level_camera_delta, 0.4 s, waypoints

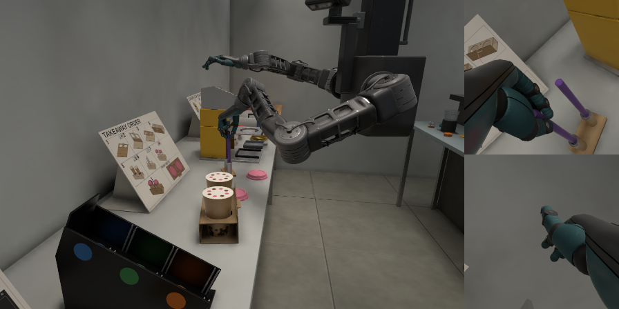R -82 72 1446, -71 71 3, -70 -71 3, 0, tips 54 105 72, 21 103 125, 0 88 123, -14 103 122. L -10 309 1262, 1 100 0, 92 -1 -39, 2, tips 16 -38 125, 24 -54 125, 7 -58 126, -10 -41 58. Camera 1246, 0 30 96, 100 0 0

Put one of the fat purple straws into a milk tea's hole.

R500500500t501500501i500501500m500500500r501500500 L499424497500500500498t499489496i499504499m499507497r500499498
